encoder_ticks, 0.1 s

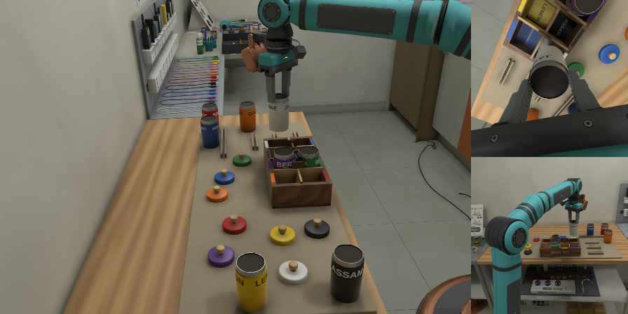R joints 9 8 78 0 93 17, 732 -112 1073, 0 0 -100, 45 89 0, 50. Camera 497 961 1466, 29 -84 -47, -95 -30 -5
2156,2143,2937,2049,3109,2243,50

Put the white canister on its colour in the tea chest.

2154,2142,2959,2044,3090,2245,41
